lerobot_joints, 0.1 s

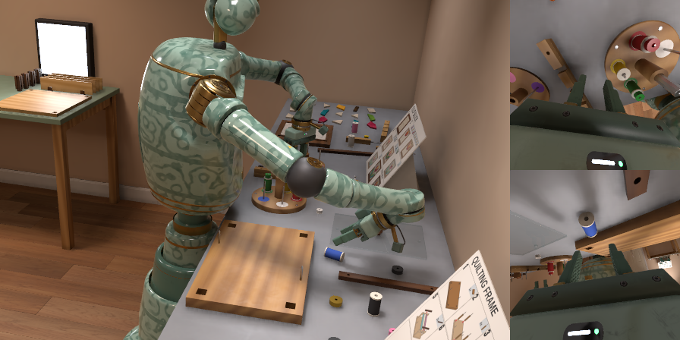R joints 71 39 -80 59 163 -136 100, 430 -275 77, -66 36 -66, -48 -88 0, 50. L joints 83 50 -95 132 105 -103 69, 339 183 110, -1 1 -100, -72 -69 0, 33. Torso joints 333. Base. Camera 157 -1555 778, 2 93 -38, 100 0 6
{"right_j1.pos": 70.9, "right_j2.pos": 39.2, "right_j3.pos": -80.0, "right_j4.pos": 59.1, "right_j5.pos": 163.3, "right_j6.pos": -136.4, "right_j7.pos": 100.4, "right_grip.pos": 45, "left_j1.pos": 82.7, "left_j2.pos": 50.1, "left_j3.pos": -94.8, "left_j4.pos": 132.1, "left_j5.pos": 104.8, "left_j6.pos": -102.6, "left_j7.pos": 69.0, "left_grip.pos": 30, "t1.pos": 332.8, "forward.pos": 0.0, "left.pos": 0.0, "turn_left.pos": 0.0}

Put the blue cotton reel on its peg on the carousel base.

{"right_j1.pos": 69.6, "right_j2.pos": 38.1, "right_j3.pos": -79.4, "right_j4.pos": 57.2, "right_j5.pos": 161.6, "right_j6.pos": -135.7, "right_j7.pos": 98.6, "right_grip.pos": 45, "left_j1.pos": 82.7, "left_j2.pos": 50.1, "left_j3.pos": -94.8, "left_j4.pos": 132.1, "left_j5.pos": 104.8, "left_j6.pos": -102.6, "left_j7.pos": 69.0, "left_grip.pos": 30, "t1.pos": 332.8, "forward.pos": 0.1, "left.pos": -0.1, "turn_left.pos": 0.0}
